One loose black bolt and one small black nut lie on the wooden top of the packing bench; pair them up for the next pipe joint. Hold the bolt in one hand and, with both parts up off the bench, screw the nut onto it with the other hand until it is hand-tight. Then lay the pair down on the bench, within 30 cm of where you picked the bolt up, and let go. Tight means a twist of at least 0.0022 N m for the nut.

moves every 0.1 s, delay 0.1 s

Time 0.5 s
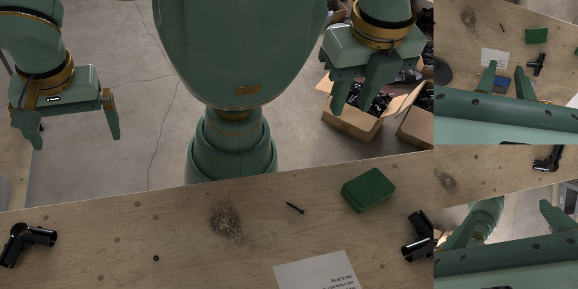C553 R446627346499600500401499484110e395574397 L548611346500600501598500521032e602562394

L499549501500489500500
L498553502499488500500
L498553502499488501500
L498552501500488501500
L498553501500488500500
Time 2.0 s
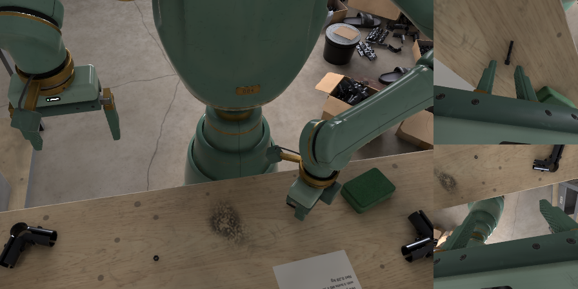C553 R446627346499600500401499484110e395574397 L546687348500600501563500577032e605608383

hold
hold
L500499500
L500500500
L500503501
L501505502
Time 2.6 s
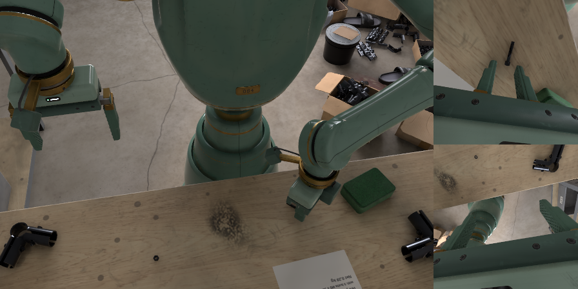C553 R446627346499600500401499484110e395574397 L546687348500600500562500578032e605608383

L501505502
L501505501
L500505501
L500504500
L500503500
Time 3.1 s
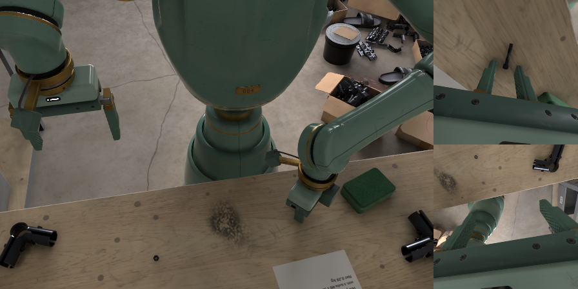C553 R446627346499600500401499484110e395574397 L546690348500600500562500578032e605610383

L500502501
L500502501
L500502501
L500500501
hold
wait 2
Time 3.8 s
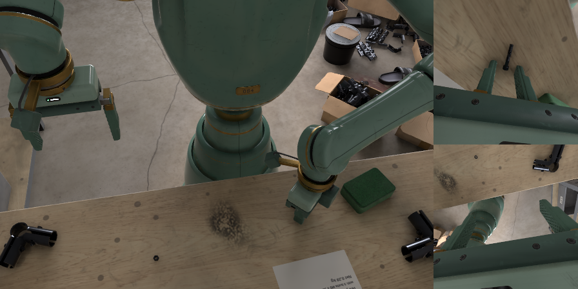C553 R446627346499600500401499484110e395574397 L546691348500600500562500578032e605611383

hold
hold
L499499500500500500488
L499499500500500500469
L499499500
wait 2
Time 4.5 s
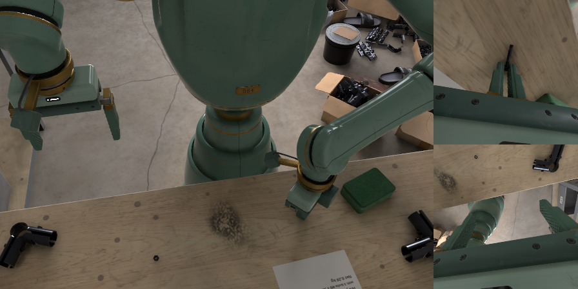C553 R446627346499600500401499484110e395574397 L545691348500600500562500578008e604611383

R501500500500499500460
R502504499500496500460 L499494501500499500500
R505510496500492500460e501508492 L497487500500496501500
R509520492500485500460e503513486 L490477499500491505500
R513530488500478500460e506516481 L483469499499486511500
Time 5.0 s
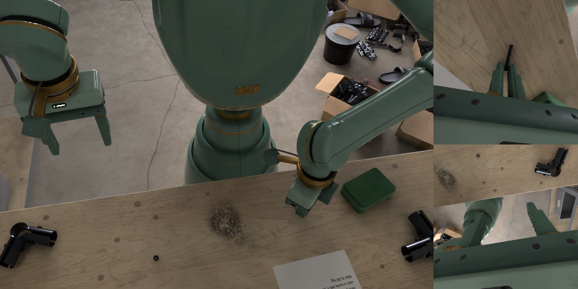C553 R447630345499600500403499475056e395575396 L544687348499600500559501581008e604609383

R517537485500472499486e509518478 L477467499500482517500
R520542483499468499500e512519476 L473470498501479523500
R521544482499466499500e515519475 L471474497502478526500
R521543482499466499500 L472477497503479526500
R521544482499466499500 L472478498505480527500
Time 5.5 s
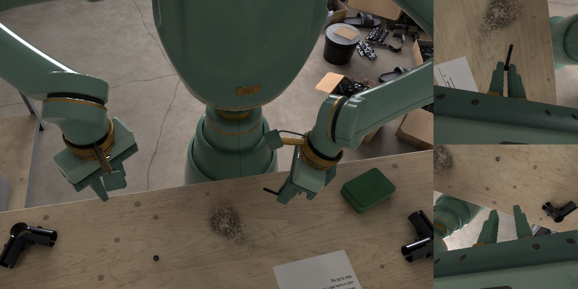C553 R457652336499600501432501427027e401585383 L531671347463593494522515596008e612612387

R520545482499466499500 L473478498507481528500
R519545483498467499500 L476480498508484526500
R518544484498468499500 L480483498508487522500
R516540486499471500500 L485488499506491515500
R513536489499476500500 L491493500503494510500
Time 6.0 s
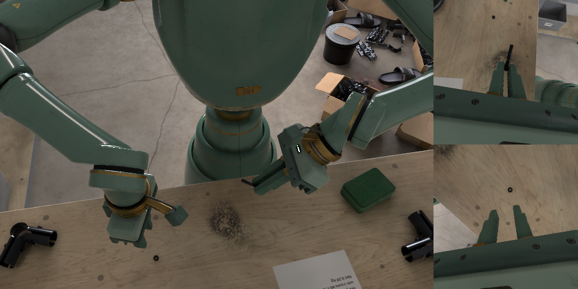C553 R467674328500600501482501402027e412599371 L519661346431572489489504599008e616626392

R508526493498484499500 L496496500
R504515496498490499500
R502506499 L499500501
R501502500
R500500500500500500500 L500500501
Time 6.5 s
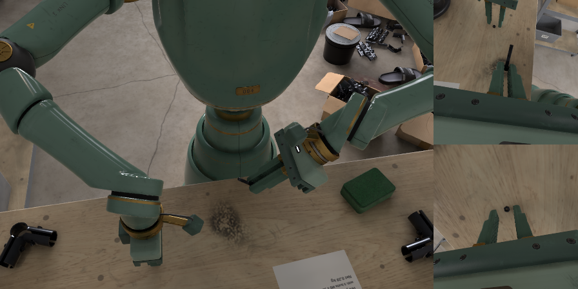C553 R471687324500600500509500400027e418607367 L516659345426566487483500599008e616629393

hold
hold
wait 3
R500498501
hold
hold
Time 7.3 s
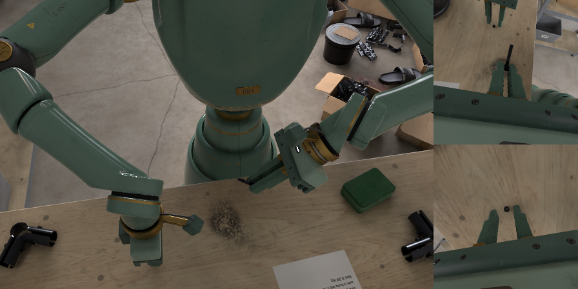C553 R471687324500600500510500400027e418607367 L516659345426566487483500599008e616629393

hold
R500501500
R500503499
R500504499500501500500
R500503500
R500504500
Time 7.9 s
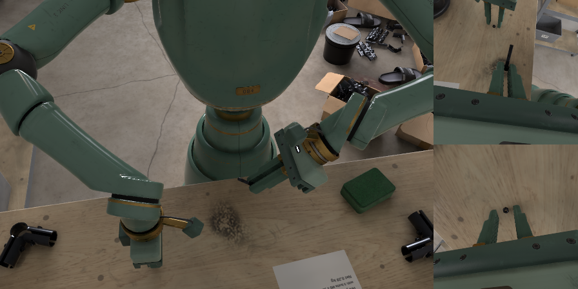C553 R471688324500600501509500400027e418608367 L516659345426566487483500599008e616629393

R500504500
R500504500
R500504500
R500503501
R500502501
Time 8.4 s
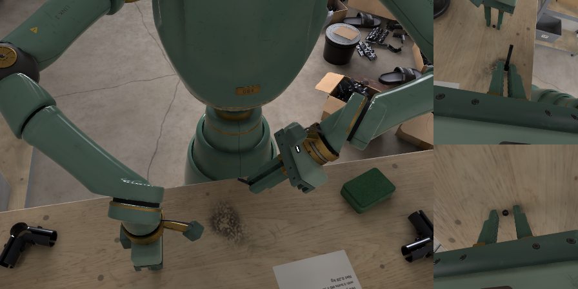C553 R471690323500600501509501400027e419609367 L516659345426566487483500599008e616629393

R500502500
R500502500
R500499500
hold
hold
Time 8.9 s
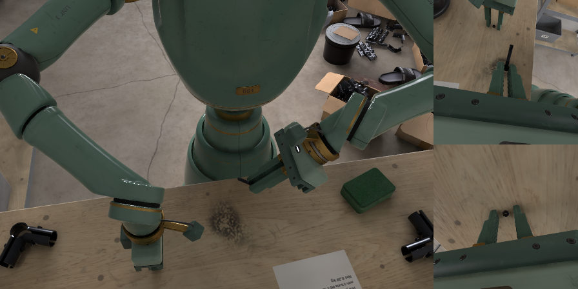C553 R471691324500600501509501400027e419609367 L516659345426566487483500599008e616629393

hold
hold
hold
R500500501500501500493
R499499501500502500474
R499499501
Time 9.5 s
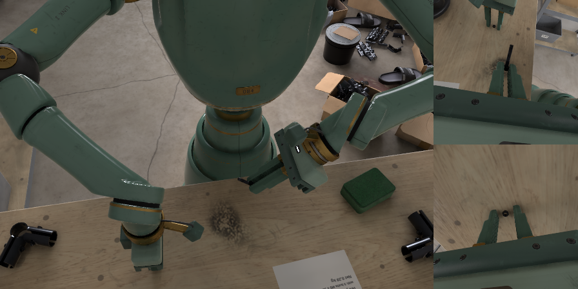C553 R471691324500600500508500400025e419609367 L516659345426566487483500599008e616629393

hold
hold
R501499501500499500500
R502494502500497500500
R504487503500493500500
R509476506500484497500
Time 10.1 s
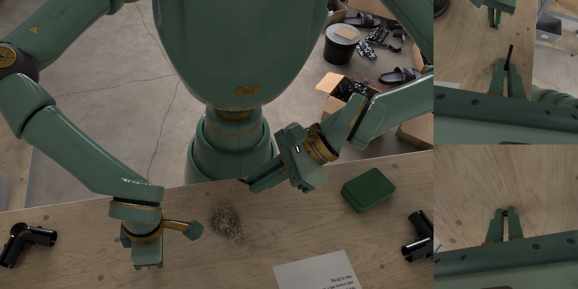C553 R471690324500600500509500400009e419609367 L516659345426566487483500599008e616629393

R514467509500476494500
R519464512499469489500
R522464514498463485500
R523466515496462483500
R523469515494463482500
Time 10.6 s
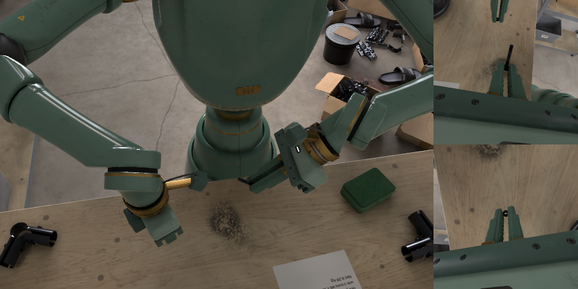C553 R479673329515599502555493417009e413605370 L516659345426566487483500599008e616629393

R524470515492464480500
R524470514490465479500e490505508
R523471514487466480500
R523471515485467480500
R523473514483468479500
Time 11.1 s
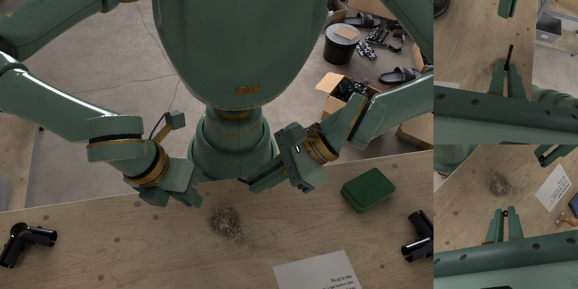C553 R492657337546588507586457472009e407608374 L516659345426566487483500599008e616629394

R524477513480469480500
R524486512479472483500
R523495510480476487500
R518503506485483492500
R512507503491490497500
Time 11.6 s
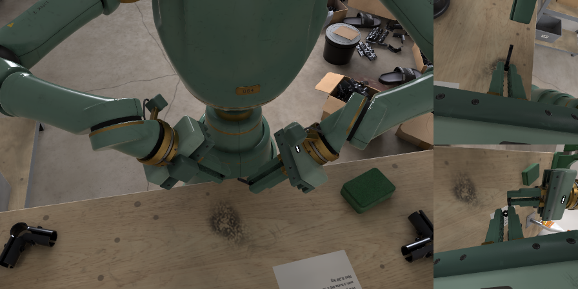C553 R504647343567574511568434532009e407616376 L516659345426566487483500599008e616629394

R505505501495495499500
hold
R500500501
R500500501
hold
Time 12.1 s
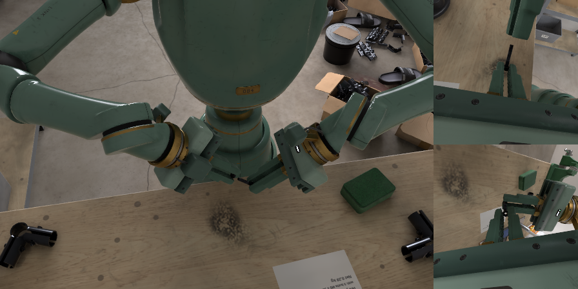C553 R508649344569571511559435549009e409618375 L516659345426566487483501599008e616629394

hold
R501501500
R502502499
R503503499501500501500e503497497
R503503500
R502502501
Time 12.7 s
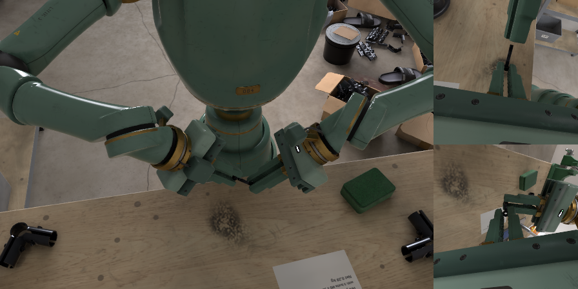C553 R509651344569572512559435548009e410618374 L516659345426566487483500599008e616629394

R502501501
R502501501
hold
hold
R501500501502502501500
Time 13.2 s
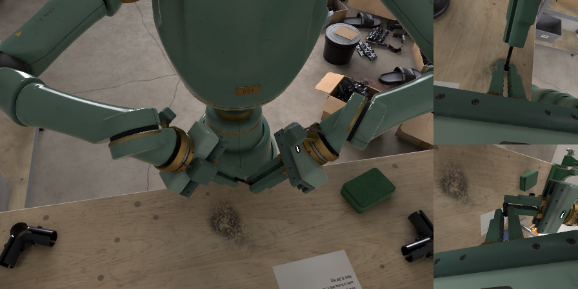C553 R510651344568572512559435548009e410618374 L516659345426566487484501599008e616629394

R501500501514515503500
R501500500527528504500
R500500500533534505500
R500500501534535506500
R500500501534536506500
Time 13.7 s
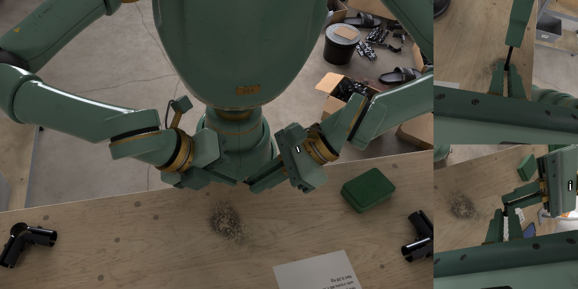C553 R510651344569572512573432492009e410616373 L516659345426566487483500599008e616629394

R500500501534536506500e500486498
R500500500535536506500
R500500500535535506500
R500500500534535506500
R500500501534535506500e502485498
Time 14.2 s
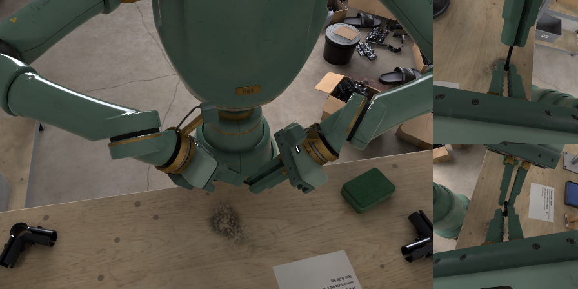C553 R510651344569572512544472415009e410609373 L516659345426566487483500599008e616629393

R500500501534535506500
R501501501534535506500
R501501501535536506500
R500500501535536506500
R500500501534535506500e504485498
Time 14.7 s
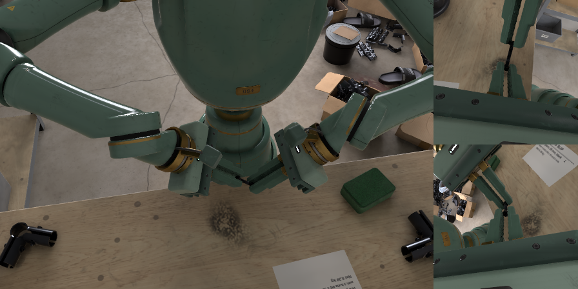C553 R510652344569572512478536409009e410602373 L516659345426566487484500599008e616629394

R500500501535535506500
R501500501534535506500
R501501501534535506500e505482499
R500501501534534506500e504488499
R500500501534534506500e502497499
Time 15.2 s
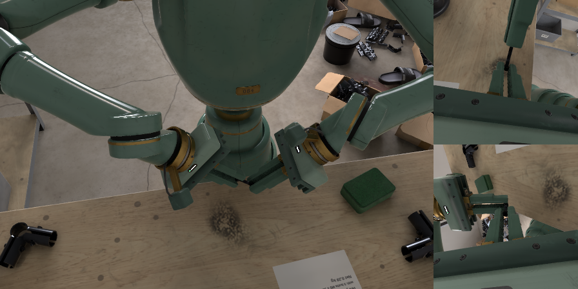C553 R510651344569572511433569471009e411594372 L516659345426566487484500599008e616629394

R500501501535535506500
R501500501534535505500e501498500
R501500501534535506500e501502499
R500500502535535506500e501503499
R501501501534536505500e499503500
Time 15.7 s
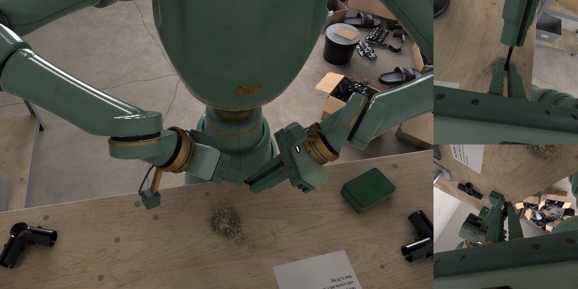C553 R510652344568572512441545567009e412592372 L516659346426566487483500599008e616629393

R501500500531533505500
R499499501520520503500
R499497501507507501500
hold
R499499500
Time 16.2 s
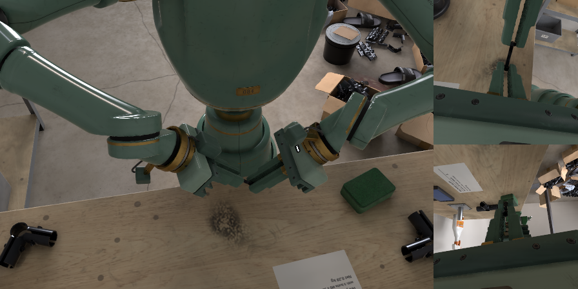C553 R510651344569572512472511595009e412591372 L516659345426566487484501599008e616629393

hold
hold
hold
R499499501500500500510
hold
hold
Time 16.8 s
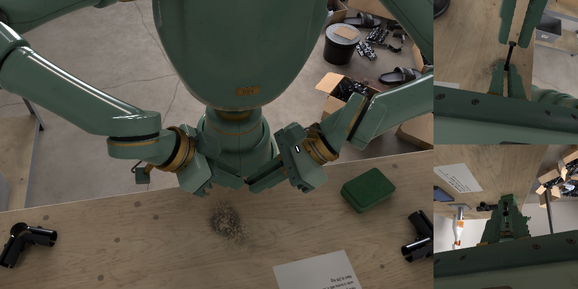C553 R510651344569572512472511595019e412591372 L516659345426566487483500599008e616629393

hold
R500499500491490499500
R500499500475474496500
R500500501464463494500
R500500501460459493500
R500500500460459493500
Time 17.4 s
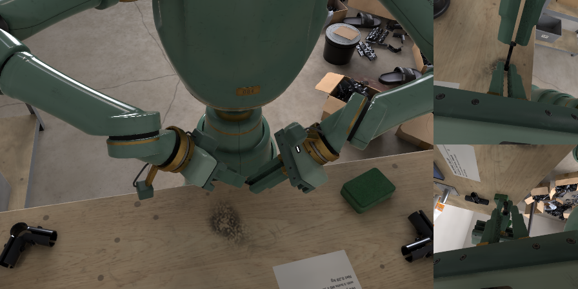C553 R510651344568572512444541572019e411596372 L516659345426566487483500599008e617629393

R501500500461459493500
R500499501461459494500
R500499501460459494500e499512501
R500500501460459493500
R500500501460459493500
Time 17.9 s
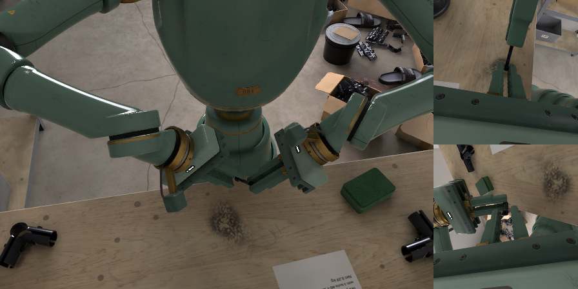C553 R510651344568572512430569483019e409605373 L516659345426566487483500599008e617629393

R500500500461460493500
R501500500461459493500
R501500501461459494500e501511500
R500499501460460493500
R500499500460459493500
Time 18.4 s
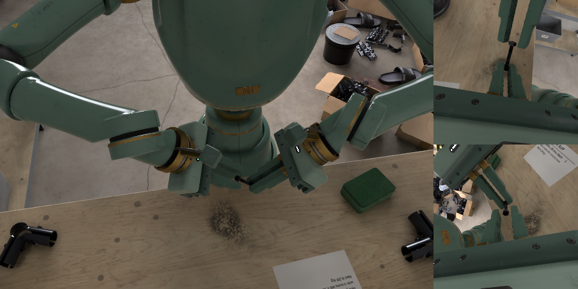C553 R510651344568572513494523403019e410613373 L516659345426566487483500599008e616629393

R500500500460459493500
R501500501460460493500
R501500501461460493500
R500500501460459494500e503509501
R500500500460460494500
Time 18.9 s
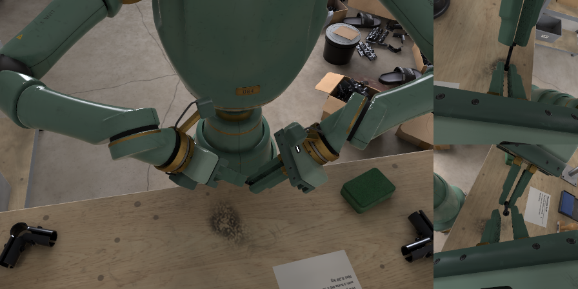C553 R510651344569572513562452438019e411621374 L516659345426566487483500599008e617629393

R500499501460460493500
R500500501461459493500
R500500500460459494500
R500500500461460494500
R500500501470469495481
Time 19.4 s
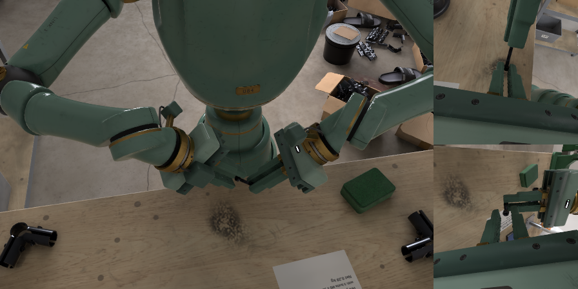C553 R510651344568572512563434540019e413627375 L516659345426566487483500599008e616629394

R500500501486485497500
hold
R500499501500500500500
R501499501509510502500
R501500501526527504500
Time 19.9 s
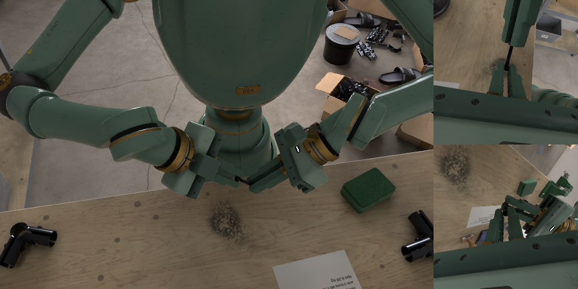C553 R510652344568572512543447573009e414630375 L516659345426566487483500599008e616629394

R500500501537538506500
R500499500540541507500e495484497
R500499500540541507500
R500500501540542507500
R500500501541542507500
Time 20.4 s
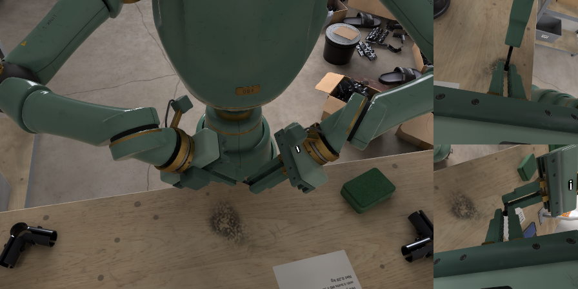C553 R510651344568572513573433490009e412624374 L516659345426566487483500599008e616629393

R500500501540541507500
R500500500540542507500
R500500500540542507500e498484498
R500500501541542507500
R500500501540541507500
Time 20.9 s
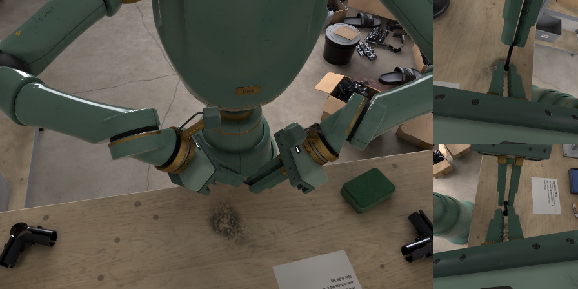C553 R510652344569572512539478411009e410617374 L516659345426566487484500599008e616629393

R500500501540541507500
R500500501540541507500
R501500501541542507500
R501500501541541507500e501483498
R500500501541541507500
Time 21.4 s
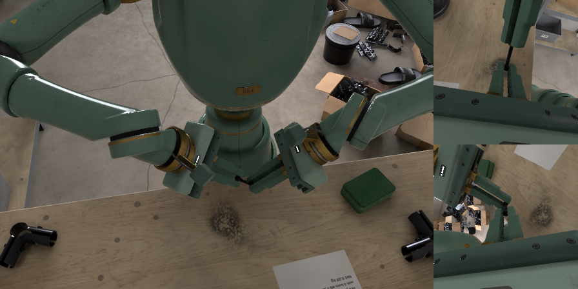C553 R510652344569572512456554429009e409610373 L516659345426566487484501599008e616629393

R500500501540542507500
R500500501540542507500
R500500501541541507500
R501500501540541507500e504482498
R501500501540542507500
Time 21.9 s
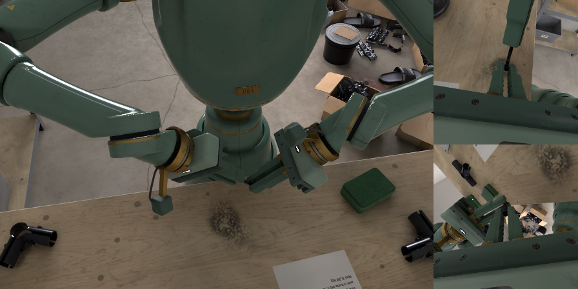C553 R510651344569572512429563531009e410601372 L516659345426566487484500599008e616629394

R500500501540541507500
R500500501541542507500
R500500500531532506510e504490499
R501500500515515503500
hold
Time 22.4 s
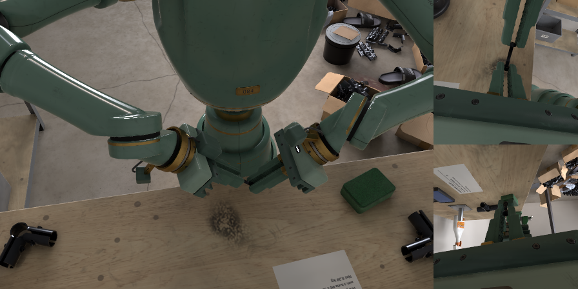C553 R510651344568572512473510596010e412593372 L516659345426566487483500599008e616629393

hold
R499499501499500500500
hold
hold
hold
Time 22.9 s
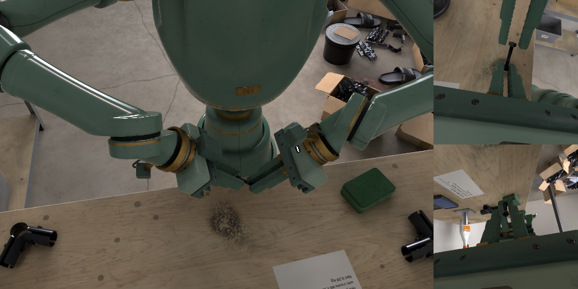C553 R510652344568572512480503598019e412592372 L516659345426566487483500599008e616629393

R501500500483482497500
R501499500466464494500
R499500501460458493500
R499500501460459493500
R500499501459459493500
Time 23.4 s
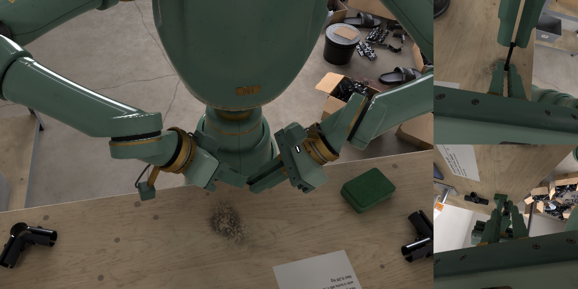C553 R510652344568572512444541572019e411599372 L516659345426566487483500599008e616629393

R501499500459458493500e498514501
R500500500460458493500
R500500500460458493500
R500500501459458493500
R500499501459459493500
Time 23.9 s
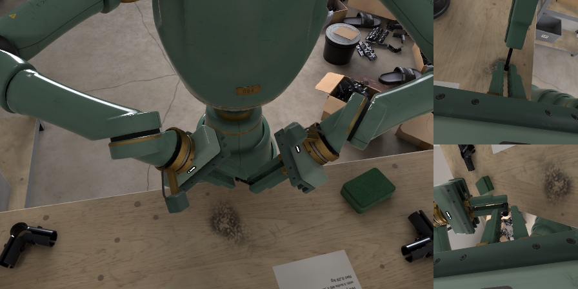C553 R510652344569572512431570481019e410608373 L516659345426566487483500599008e616629393

R500499501459459493500e500511501
R500500501460459494500
R500500501460458494500
R500499500459458493500
R500500500459459493500
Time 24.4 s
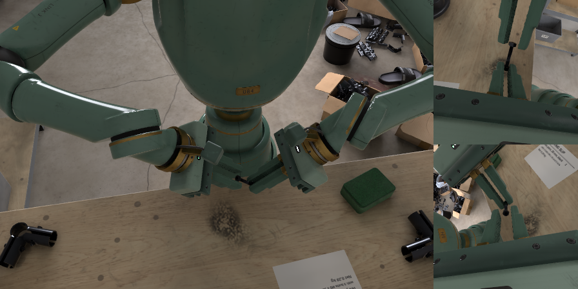C553 R510652344568572513498519402019e410615373 L516659345426566487483500599008e617629393

R501500501459458493500
R501500501460458493500
R500500500460459493500e503510501
R500499500459459493500
R500499501459459493500
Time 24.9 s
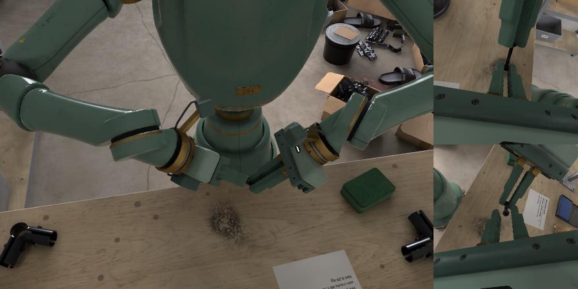C553 R510652344569572513565448444019e411623374 L516659345426566487483500599008e616629393

R500500501460458493500
R500500501460459494500
R500500500459459493500
R500499501462461493481
R500499501476476496500
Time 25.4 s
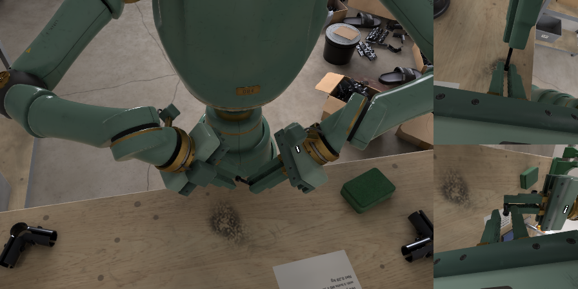C553 R510652344568572512559436549019e414630375 L516659345426566487483500599008e616629393

R500500500492492499500
hold
R500500500503503500500
R500499501517518503500
R500499501532534506500
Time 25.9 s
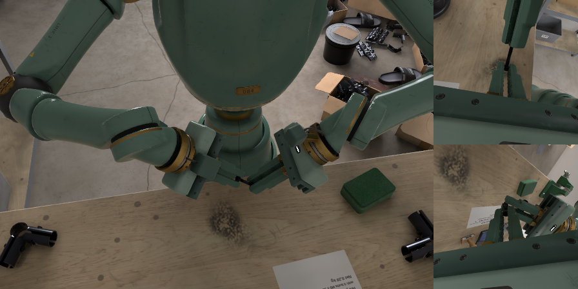C553 R510652344569572512545445571009e414632375 L516659345426566487483500599008e616629393

R500499501539540507500
R500500500540541507500
R500500500540542507500
R500500500540542507500e495484498
R500500501541542507500
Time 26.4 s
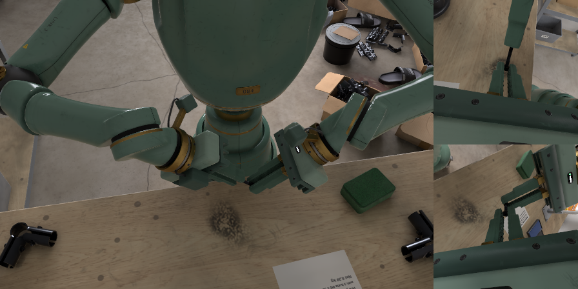C553 R510652344568572512573435479009e412626374 L516659345426566487483500599008e616629393

R500499501541542507500
R500500500541542507500
R500500500541541507500
R500500501540541507500
R500500501540542508500
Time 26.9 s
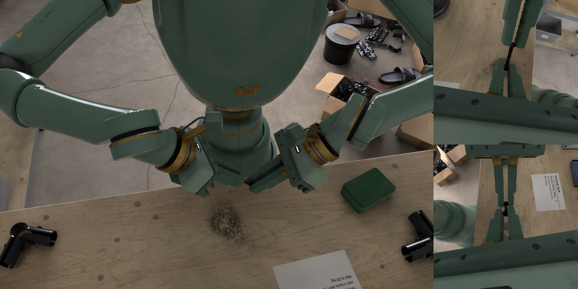C553 R510652344569571513525493403009e410618374 L516659345426566487483500599008e616629393

R500500501540541507500e499483498
R500500501541541507500
R500500501541541507500
R500500501540541507500
R500500501540542507500
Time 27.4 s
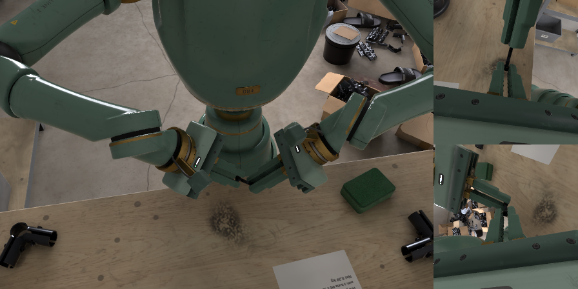C553 R510652344569572512449559437009e410610373 L516659345426566487484500599008e616629393

R500500501540541507500
R501500501541541507500
R501500501541542507500e503482498
R501499501540542507500
R500499501540542507500
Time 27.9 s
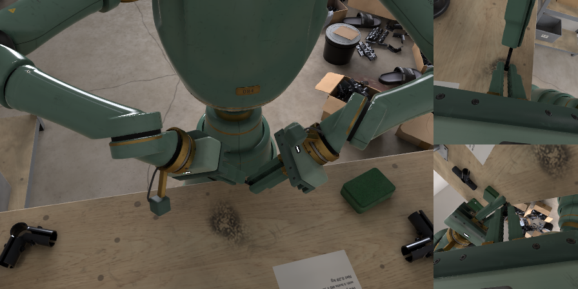C553 R510652344568572512428563531009e410602372 L516659345426566487484500599008e617629393

R500500501540541506500
R500500501537538506510e505481499
R500500501523524504500
hold
R500500500501501500500
